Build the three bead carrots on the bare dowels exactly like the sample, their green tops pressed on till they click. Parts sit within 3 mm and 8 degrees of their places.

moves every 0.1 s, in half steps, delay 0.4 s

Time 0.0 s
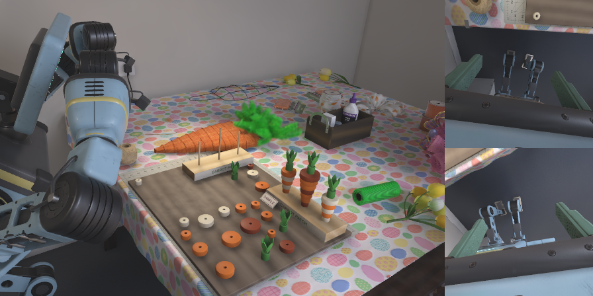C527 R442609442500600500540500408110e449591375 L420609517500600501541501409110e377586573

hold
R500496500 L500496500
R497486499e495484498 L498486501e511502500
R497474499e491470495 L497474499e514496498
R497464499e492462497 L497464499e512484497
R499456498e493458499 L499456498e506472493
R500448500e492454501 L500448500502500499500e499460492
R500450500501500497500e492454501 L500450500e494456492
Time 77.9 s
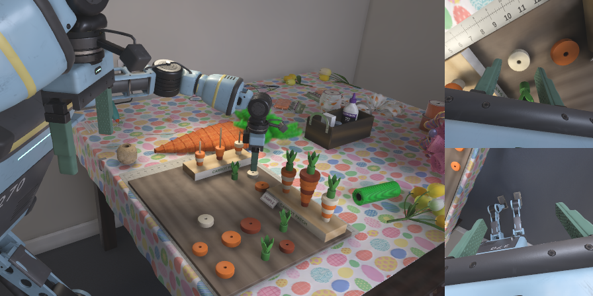C527 R457563370500600500487500401110e422544313 L535660534500600500490500401053e460590547

L500540500e502516495
L499532503502500499500e503514497
L500520500e503510497
L500510500e501504497
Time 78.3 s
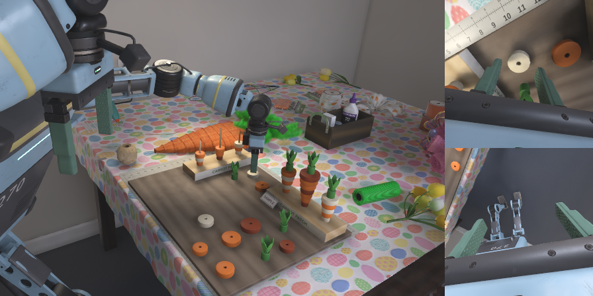C527 R457563370500600500487500401110e422545313 L535664534500600500490500401053e461591546

L500504500
hold
hold
L500500500500500500476
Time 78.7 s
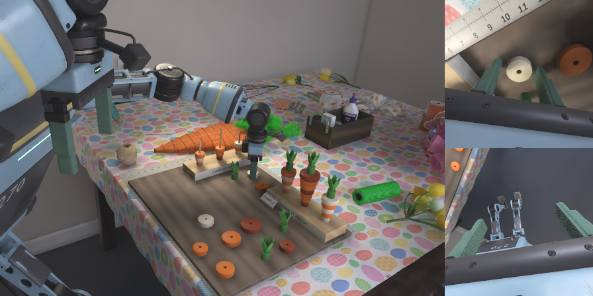C527 R457563370500600500487500401110e422544313 L535669534500600500490500401053e461593545

hold
hold
hold
L500488500
L497468499
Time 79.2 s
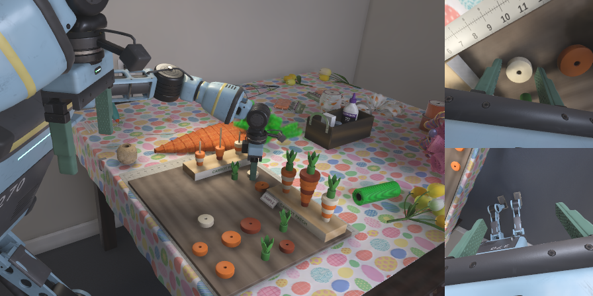C527 R457563370500600500487500401110e422545313 L535669534500600500490500401042e461593545

L488442499
L474418501
L457406502
L440410503e450460553
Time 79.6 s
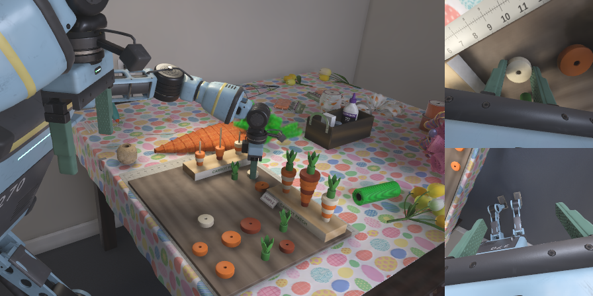C527 R457563370500600500487500401110e422545313 L535667534500600500490500401038e461592546

L426424505e438464557
L413436506e429478556
L406448505e424490554
L400468506e420504551
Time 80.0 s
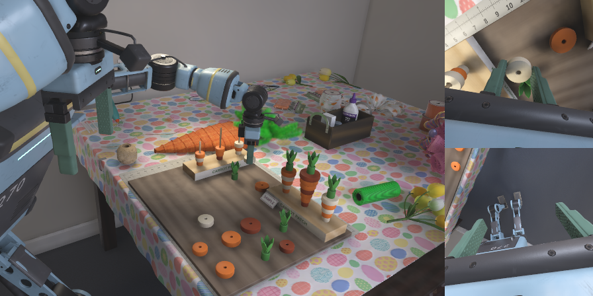C527 R457563370500600500487500401110e422545313 L528649534501600501490501401038e452583556

L408488506e426510540
L429504503
L457510502
L481508502
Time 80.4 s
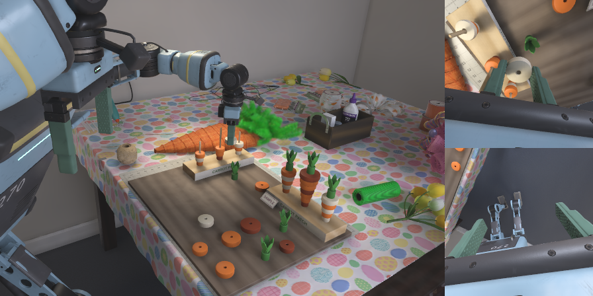C527 R457563370500600500487500401110e422544313 L509636535501600501490501401038e435581568

hold
hold
L486502502
L470502502
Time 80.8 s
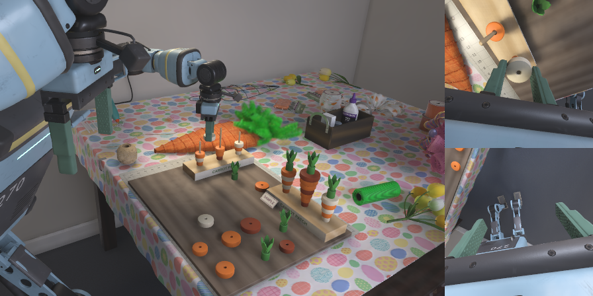C527 R457563370500600500487500401110e422544313 L496637536500600500490500401038e427583572

L469504503
L475506503
L486510502498500501500
L496514500
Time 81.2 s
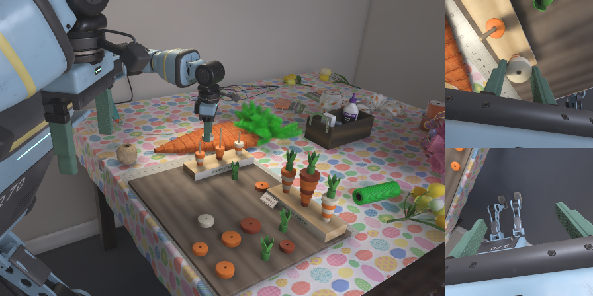C527 R457563370499600500487500401110e422544313 L494637537500600500490500401038e424583573

L498518501
L500524500
L500540500
L501552502
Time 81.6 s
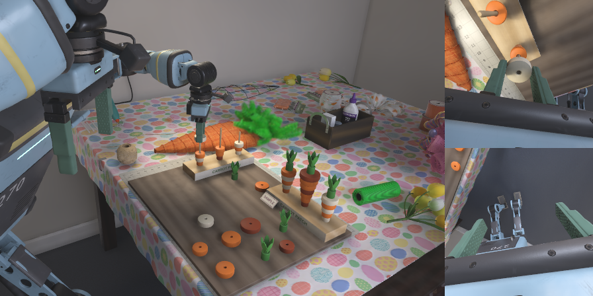C527 R457563370500600500487500401110e422544313 L489639537500600500490500401038e421584575

L501538502
L500516500500500500511
L500504500
hold
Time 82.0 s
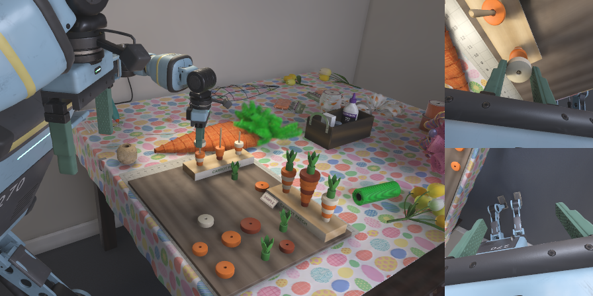C527 R457563370500600500487500401110e422544313 L489646537500600500490500401038e421586574

hold
hold
hold
L514482492
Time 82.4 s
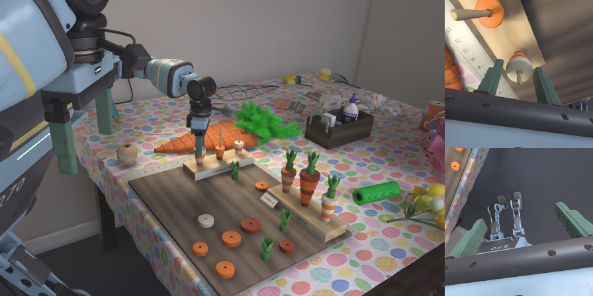C527 R457563370500600500487500401110e422544313 L489649537500600500490500401049e421586574

L530462480502500499504
L549456454500500496500
L562458433499500492500e567476470
L566466418499500492500e575474462
L565476411500500491500e576478455
L562486408500500491500e575482448
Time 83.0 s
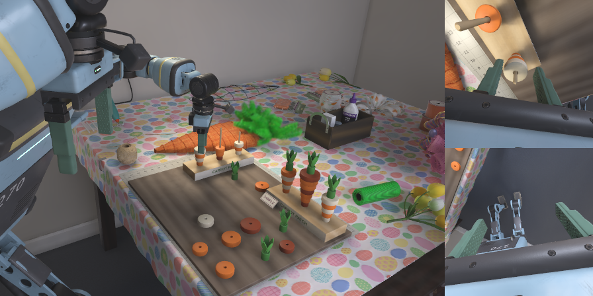C527 R457563371500600500487500401110e422544313 L494644534501600500490500400053e428584572

L561490407498500490500e571484444
L560496405499500492500e569488438
L560500405499500492500e567490435
L558504406498500490500
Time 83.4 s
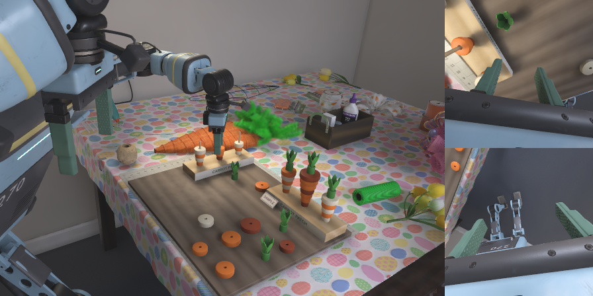C527 R457563370499600500487500401110e422544313 L508638516507600500490501401053e445579562

L558508406500500489500
L556512405500500491500
L556516405499500492500
L556520405498500490500e545510414
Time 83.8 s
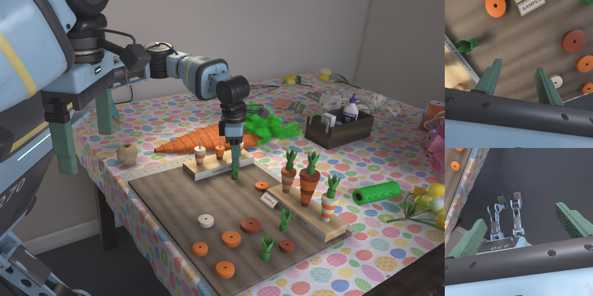C527 R457563370500600500487500401110e422544313 L521637495513599499490500401053e459577547

L557526406500500489500e537508411
L553530408500500489500
L552538411498500490500
L548552417498500490500
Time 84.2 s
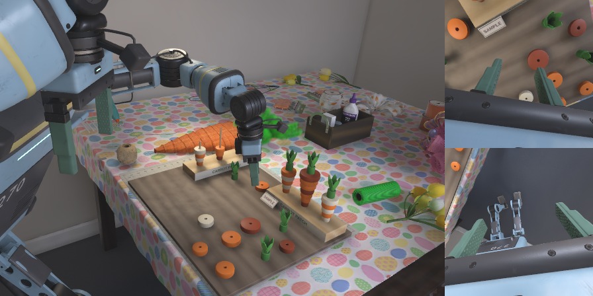C527 R457563370500600500487500401110e422545313 L534640474519598498490500400053e471579529

L542560428500500491500
L529560452501500493500
L515552476499500494500
L506530495
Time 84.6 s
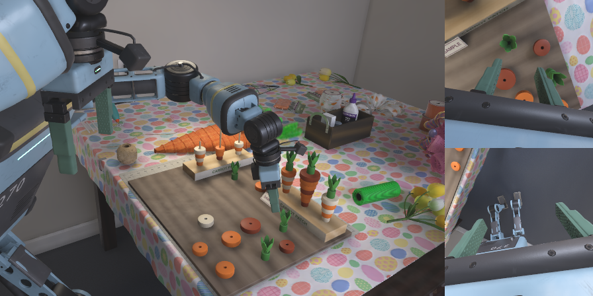C527 R457563370500600500487500401110e422545313 L545648453526596497490500400053e477585507

L502510499
L501500502
hold
hold
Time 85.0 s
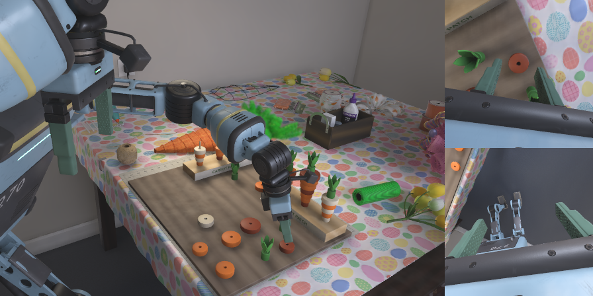C527 R457563370500600500487500401110e422545313 L550659444530595497490500401053e478592498

hold
hold
L501500502
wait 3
L502516499
L502534499
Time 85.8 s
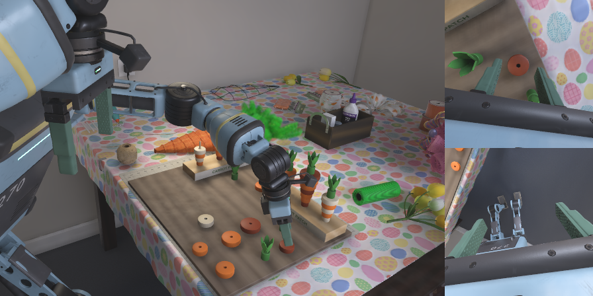C527 R457563370500600500487500401110e422545313 L550660444531595497490500401053e478592498

L499538498e500516489
L500532500e499510492
L500520500
L500512500
hold
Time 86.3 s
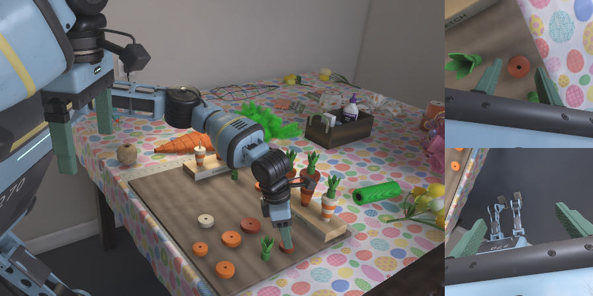C527 R457563370500600500487500401110e422544313 L551665444531595497490500401053e478595496

L500502500
L500500500500500500476
hold
L500500500
